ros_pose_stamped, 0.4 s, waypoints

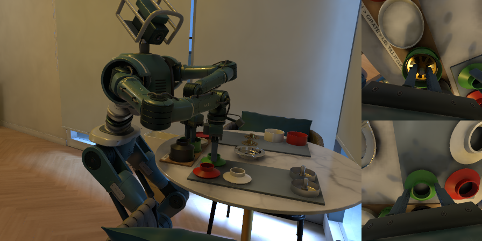R 388 -169 792, -1 0 -100, 17 -99 0, 63. L 266 -63 797, 0 0 -100, 77 -64 0, 24. Base. Camera 556 -1164 1159, -28 93 -24, 95 30 4
right_pose: {position: {x: 0.3881, y: -0.1685, z: 0.7917}, orientation: {x: -0.996, y: -0.086, z: 0.003, w: 0.002}}
right_gripper: {position: 0.0631}
left_pose: {position: {x: 0.2662, y: -0.0632, z: 0.7972}, orientation: {x: -0.906, y: -0.423, z: 0.001, w: 0.001}}
left_gripper: {position: 0.0236}
base: {forward: 0.0000, left: 0.0000, turn_left: 0.000}

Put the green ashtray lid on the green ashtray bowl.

right_pose: {position: {x: 0.3880, y: -0.1684, z: 0.7904}, orientation: {x: -0.996, y: -0.086, z: 0.002, w: 0.003}}
right_gripper: {position: 0.0363}
left_pose: {position: {x: 0.2662, y: -0.0634, z: 0.7963}, orientation: {x: -0.906, y: -0.423, z: 0.001, w: 0.000}}
left_gripper: {position: 0.0362}
base: {forward: -0.0001, left: 0.0000, turn_left: 0.000}
